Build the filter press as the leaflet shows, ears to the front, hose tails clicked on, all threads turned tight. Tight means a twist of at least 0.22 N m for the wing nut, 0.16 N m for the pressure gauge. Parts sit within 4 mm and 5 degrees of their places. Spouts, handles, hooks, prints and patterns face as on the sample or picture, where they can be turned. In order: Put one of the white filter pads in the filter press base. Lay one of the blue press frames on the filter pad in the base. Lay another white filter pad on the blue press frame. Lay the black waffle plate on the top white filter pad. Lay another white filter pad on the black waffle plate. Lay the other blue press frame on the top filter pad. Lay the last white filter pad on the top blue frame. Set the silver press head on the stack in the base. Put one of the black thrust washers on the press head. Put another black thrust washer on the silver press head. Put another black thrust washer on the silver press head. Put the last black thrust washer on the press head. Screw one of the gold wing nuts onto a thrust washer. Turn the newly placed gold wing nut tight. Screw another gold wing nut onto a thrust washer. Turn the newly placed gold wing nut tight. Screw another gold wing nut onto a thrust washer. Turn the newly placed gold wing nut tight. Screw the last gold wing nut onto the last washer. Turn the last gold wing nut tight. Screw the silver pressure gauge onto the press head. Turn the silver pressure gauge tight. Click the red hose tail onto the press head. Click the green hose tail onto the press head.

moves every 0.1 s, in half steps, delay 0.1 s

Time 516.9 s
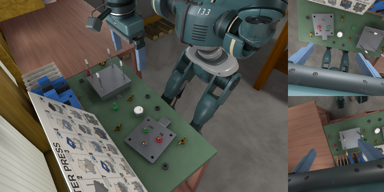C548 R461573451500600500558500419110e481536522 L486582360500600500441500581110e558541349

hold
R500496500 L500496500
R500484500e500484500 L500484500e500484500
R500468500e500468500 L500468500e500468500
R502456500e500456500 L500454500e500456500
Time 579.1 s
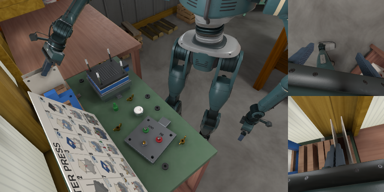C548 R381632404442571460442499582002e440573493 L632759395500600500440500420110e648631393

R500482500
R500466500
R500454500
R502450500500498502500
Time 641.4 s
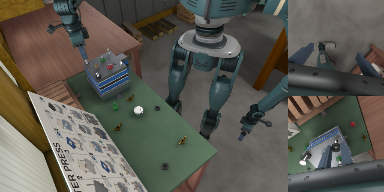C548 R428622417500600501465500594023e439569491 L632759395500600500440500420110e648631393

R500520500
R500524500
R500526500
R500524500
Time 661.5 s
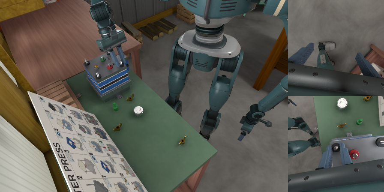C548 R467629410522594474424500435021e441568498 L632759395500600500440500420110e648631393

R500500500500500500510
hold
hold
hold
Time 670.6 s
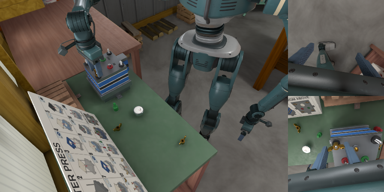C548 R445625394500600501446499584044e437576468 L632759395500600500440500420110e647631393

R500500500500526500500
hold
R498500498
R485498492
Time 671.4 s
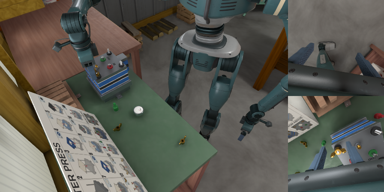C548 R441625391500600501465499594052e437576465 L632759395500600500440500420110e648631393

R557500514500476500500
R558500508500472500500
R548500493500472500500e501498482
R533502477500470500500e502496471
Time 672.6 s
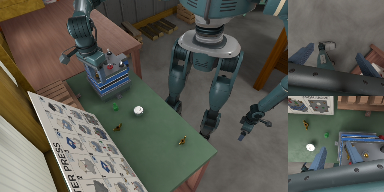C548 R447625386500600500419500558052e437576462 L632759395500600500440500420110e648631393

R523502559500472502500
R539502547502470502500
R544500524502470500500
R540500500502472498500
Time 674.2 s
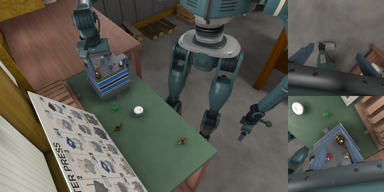C548 R449625400500600499403500478052e437574474 L632759395500600500440500420110e648631393

R537500507502472500500
R536500483502470500500
R529500462500470500500
R508500456500470500500
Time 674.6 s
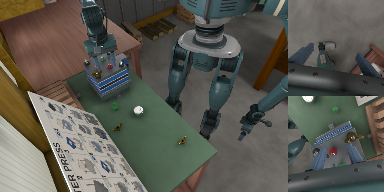C548 R455625399499600501409500458052e437575470 L632759395500600500440500420110e648631393

R485500466500470500500e500498474
R467500480500472500500e499492492
R459500494498472500500
R452500517500472500500
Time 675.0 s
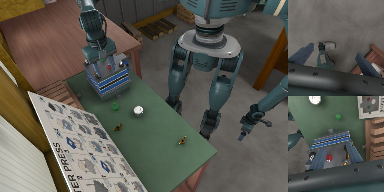C548 R452625393500600500420500440052e437574467 L632759395500600500440500420110e648631393

R449500540500470500500
R467502551500472500500
R491502550500472502500
R514500538500472500500
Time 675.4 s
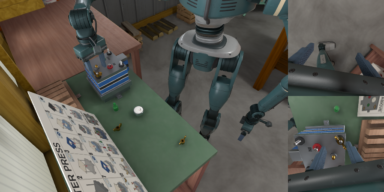C548 R445625401500600500435500424052e437572477 L632759395500600500440500420110e648631393

R524500527502472500500
R539502507502470500500
R546502485500470500500
R532500469500470500500
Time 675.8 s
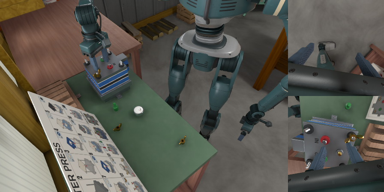C548 R450625405499600500452500412052e437573477 L632759395500600500440500420110e648631393

R509500462500472500500
R485500466500472500500
R472500472500472498500
R459500484500482500500
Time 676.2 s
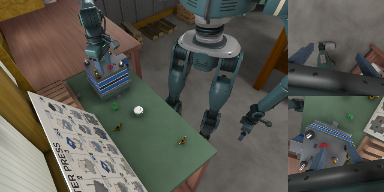C548 R451626398499600501471501404052e437574471 L632759395500600500440500420110e648631393

R455500494498494500500
R470500490
R487500480
R501500482
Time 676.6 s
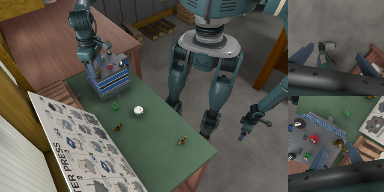C548 R445626396500600500477500403052e437574469 L632759395500600500440500420110e648631393

R503500492
hold
R500500500500500500472
hold
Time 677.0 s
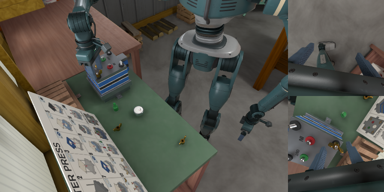C548 R445626394500600500476500403051e437574468 L632759395500600500440500420110e648631393

hold
hold
hold
hold
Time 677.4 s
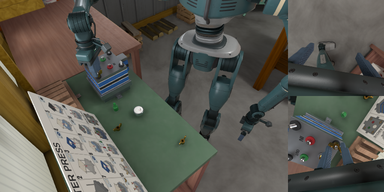C548 R445626394500600500477500403024e437574468 L632759395500600500440500420110e648631393

R500500500500508500500
R500500500500544500500
R500500500500582500500
R500500500500604500500e500496498
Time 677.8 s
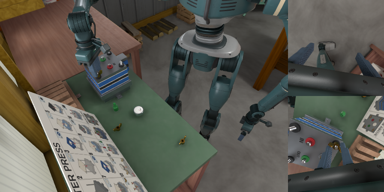C548 R445626394500600500457500410024e437575468 L632759395500600500440500420110e648631393

R500500500500610500500
R500500500500610500500
R500500500500610500500
R500500500500608500500
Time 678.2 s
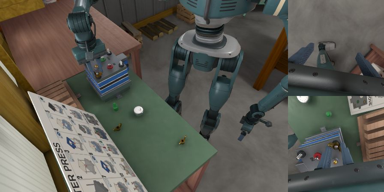C548 R445626394500600500406500465025e437575468 L632759395500600500440500420110e648631393

R500500500500602500500
R500500500500568500500
R500500500500530500500
hold
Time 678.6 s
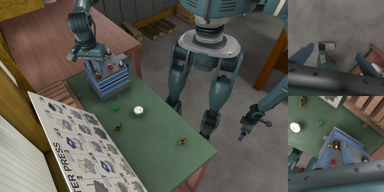C548 R445626394500600500402500521026e437575468 L632759395500600500440500420110e648631393

hold
R500498500500498500506
R500496500500490500500
R500488500500484500500
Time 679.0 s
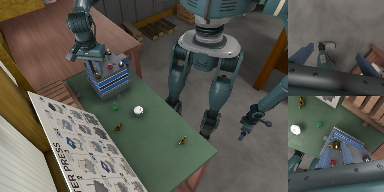C548 R445625394500600500402500520032e437575468 L632759395500600500440500420110e648631393

R502482500500480500500
R507474489500478500500
R511474474500476500525
R520486455500472500500
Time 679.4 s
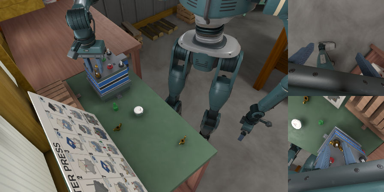C548 R446621392500600500400500506036e437574465 L632759395500600500440500420110e648631393

R528504440500466500500
R531522431500466500500
R529538431500466500500
R525554434500466500500
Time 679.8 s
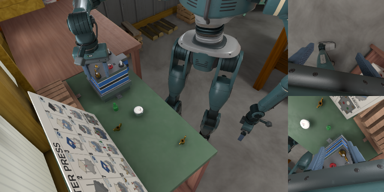C548 R451623380500600501402500482057e440577451 L632759395500600500440500420110e648631393

R524564438498468500500
R524570440498468500500
R524570444500466500500
R525568446500464502500
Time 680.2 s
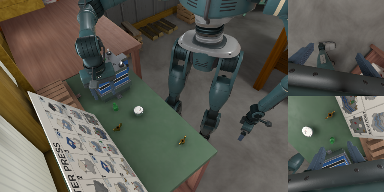C548 R456637367500600501409500459057e445583439 L632759395500600500440500420110e648631393

R525566450498466502500
R524560454498468500500
R521550461498472500500
R516540469500478500500
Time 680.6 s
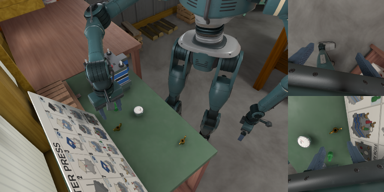C548 R461650356499600501422500438057e452587429 L632759395500600500440500420110e648631393

R511528478500486500500
R506514487500492500500
R503508493
hold
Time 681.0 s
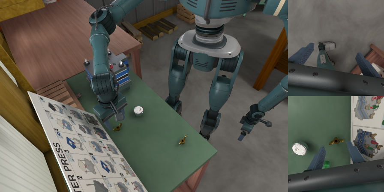C548 R463655352499600501428500430057e455589425 L632759395500600500440500420110e648631393

hold
hold
R500504500498498500500
R500510500
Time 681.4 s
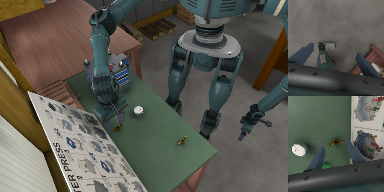C548 R463656352499600500428500430057e455589426 L632759395500600500440500420110e648631393

R500520500500496500500
R500526500
R500528500500498500500
R500524500500498500500
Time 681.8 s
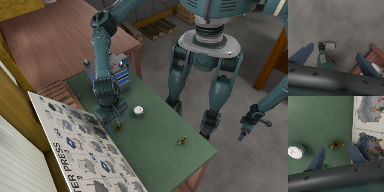C548 R463661352499600500430500429057e456591425 L632759395500600500440500420110e648631393

R500518500
R502510500
hold
R500500500
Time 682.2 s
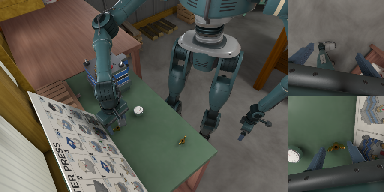C548 R463663352499600501430500428057e457592425 L632759395500600500440500420110e648631393

R500500500500500500460
R500500500500500500460
R500500500500500500460
R500500500500500500460
R500500500500500500490
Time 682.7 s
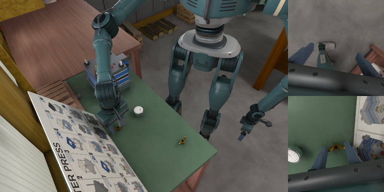C548 R463663352499600501430500428044e457592425 L632759395500600500440500420110e648631393

R500500500500500500490
R500498500500500500490
R500492500
R498482502
R499468506500504500500
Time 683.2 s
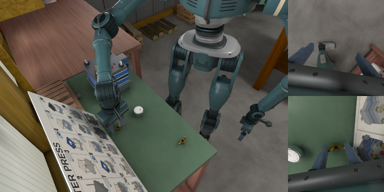C548 R463662352499600501430500428043e456591425 L632759395500600500440500420110e648631393

R498454514500508500500
R497438535500518500500
R494430557500528498500
R492424570500536498500
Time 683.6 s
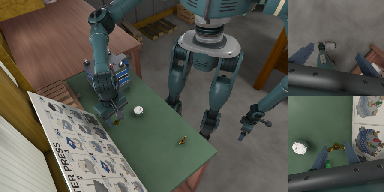C548 R463651357499600500424499435043e449587433 L632759395500600500440500420110e648631393

R490422574502538500500
R490422574502540500500e461462566
R492424574502540500500
R491422576502540500500
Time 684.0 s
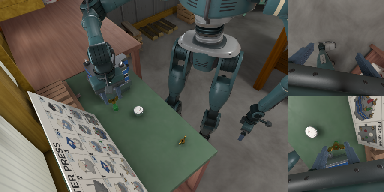C548 R461635372499600500409499458043e441580447 L632759395500600500440500420110e648631393

R491422576502538500500
R491428578500538500500
R489434580500540500500
R484444587502540498500
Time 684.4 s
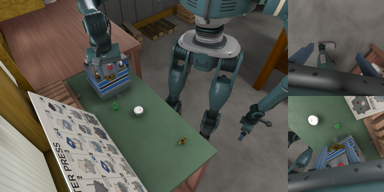C548 R459620388499600500401499485043e437574462 L632759395500600500440500420110e648631393

R481454592502538498500
R479464596502538500500
R480474598502540500500
R481486592500540500500
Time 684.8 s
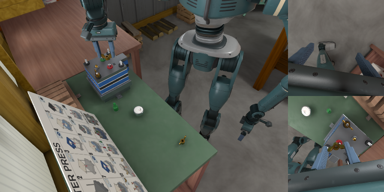C548 R455610408499600500401499513043e437569482 L632759395500600500440500420110e648631393

R483500581500538500500
R487516568502538500500
R490528556502538498500
R493532548500534500500
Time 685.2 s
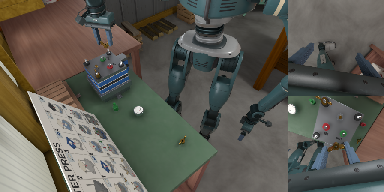C548 R452611424500600500409499541043e442565499 L632759395500600500440500420110e648631393

R493530539500530500500
R496524529500522500500
R497516521500516500500
R498510512500510500500
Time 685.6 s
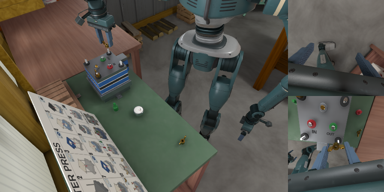C548 R451617431500600500418500558043e445562507 L632759395500600500440500420110e648631393

R499506506
hold
hold
hold
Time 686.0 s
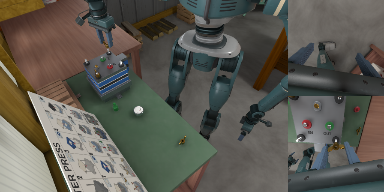C548 R451618433500600500420500560043e446562508 L632759395500600500440500420110e648631393

R500504500500500502500
R498510498502500502500
R500516498
R500516498
R500516500
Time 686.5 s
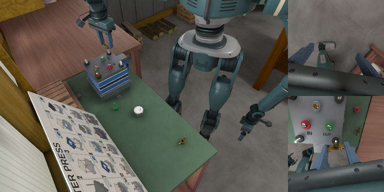C548 R451620433499600501420498560043e445563507 L632759395500600500440500420110e648631393

R500518500
R500518500
R500516500
hold
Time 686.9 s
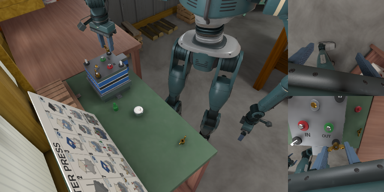C548 R451624433499600501420498560043e445563507 L632759395500600500440500420110e648631393

R500504500
hold
hold
R500502500500516500500
R500500500498536500500
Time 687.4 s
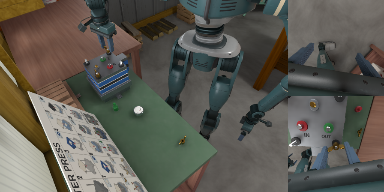C548 R451624433499600501421498561043e445563507 L632759395500600500440500420110e648631393

R498500500498568500500
R498500500500588500510
R500500500500564500509
R500500500500526500500
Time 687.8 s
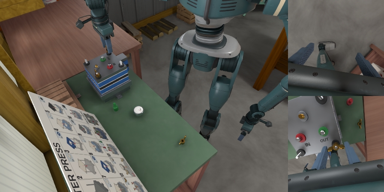C548 R451624433499600501459498591051e445563507 L632759395500600500440500420110e648631393

hold
R502498502
R517498508498500500500
R528498514498502500500
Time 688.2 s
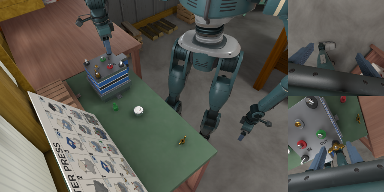C548 R451624433499600501463499593052e446562507 L632759395500600500440500420110e648631393

R515500522
R491500521500498498500
R462500503500488498500
R443500484500478500500
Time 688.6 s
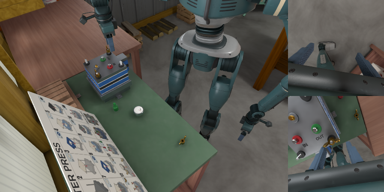C548 R453624437500600500463500593052e448560511 L632759395500600500440500420110e648631393

R440502488500472502500
R452502507500472502500
R469500525500472500500
R482498533500472500500e518490530
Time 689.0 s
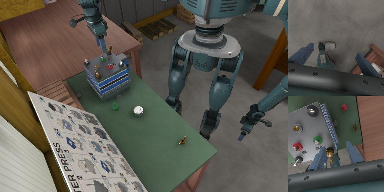C548 R442624436500600500445500584053e448560511 L632759395500600500440500420110e648631393

R505500538500470502500e523490533
R529500536500470502500e525486535
R539500519500470500500e515492520
R538502497502470500500
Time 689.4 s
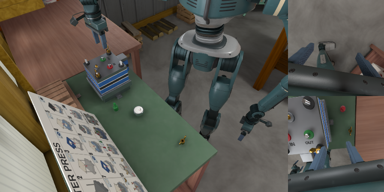C548 R444624443499600500429499570052e453558517 L632759395500600500440500420110e648631393

R529502474502470500500
R519502461500472498500
R499500448500470498500
R477500441500470500500
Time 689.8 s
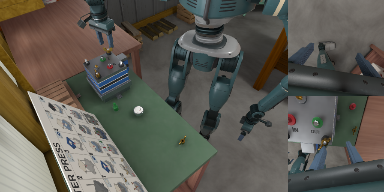C548 R449625438499600500416499554052e448561511 L632759395500600500440500420110e648631393

R461500453500472500500
R456500478498472500500
R462500501498472500500
R466500517500472502500
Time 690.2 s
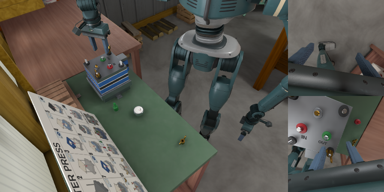C548 R442625430500600500406500534053e445563505 L632759395500600500440500420110e648631393

R481500535500472502500
R501500546500472500500
R522500539500472500500
R533502520500472500500
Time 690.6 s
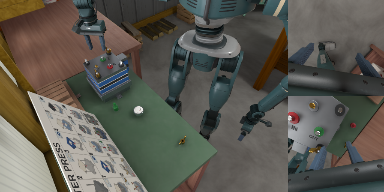C548 R440624437499600500401499515052e449560512 L632759395500600500440500420110e648631393

R538502497500470500500
R538502481502470500500
R530500457502470498500
R517500437500470498500
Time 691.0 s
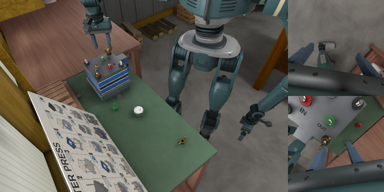C548 R446625436499600501400499493052e447562509 L632759395500600500440500420110e648631393

R497500438498472498500
R477500455498472500500
R467500478500472500500
R465500493500472500500
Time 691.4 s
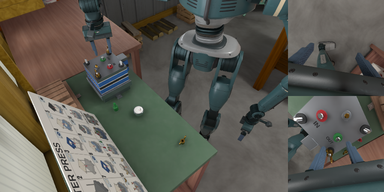C548 R445625425500600500404500472053e442566500 L632759395500600500440500420110e648631393

R464500517500472502500
R473500540500472502500
R494500543500472500500
R515500534500470500500
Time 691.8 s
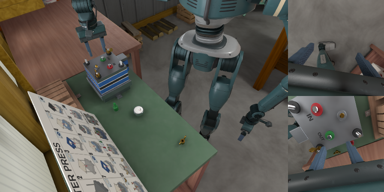C548 R439625430499600500412500453052e445563505 L632759395500600500440500420110e648631393

R531500518500470500500
R542502508502472500500
R550502485502472500500
R549500461500470500500
